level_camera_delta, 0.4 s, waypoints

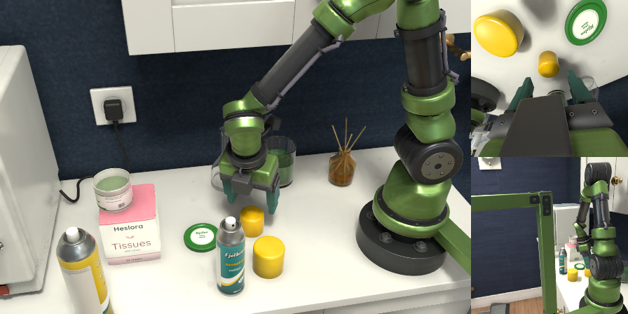R 34 589 677, 10 97 24, -93 0 37, 71. Camera 1516, 0 59 81, 100 0 0

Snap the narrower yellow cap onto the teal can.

R499548499501499500500
